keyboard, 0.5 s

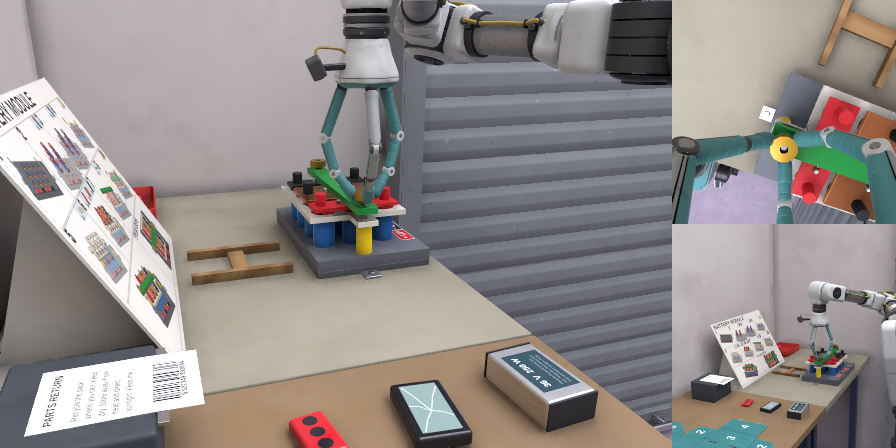R 39 207 760, 0 100 0, -14 0 99, 21, tips 0 -17 198, 15 8 198, -14 9 198. Base. Camera 320, 0 31 95, 100 1 0

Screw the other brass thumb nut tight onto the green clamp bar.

> x14 thumb -1 -10 2 index 14 9 7 middle -12 8 5
